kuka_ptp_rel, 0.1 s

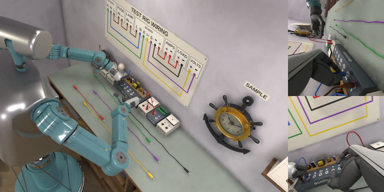R joints 44 51 -60 113 5 -36 128, 556 -135 127, 37 78 -50, 91 -42 0, 13, tips 18 27 106, 18 67 107, 6 44 74. L joints 67 22 -68 74 72 -39 -60, 628 25 81, 56 -7 -83, 0 100 -8, 0, tips 14 -36 124, 17 -55 126, 6 -45 63. Torso joints 297. Base. Camera -82 -793 1136, 52 44 -73, 75 -65 13

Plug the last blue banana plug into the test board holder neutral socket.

R: GRIP(13.4)
L: PTP_REL {A1 -0.36, A2 0.07, A3 0.00, A4 -0.18, A5 0.12, A6 0.32, A7 -0.46}
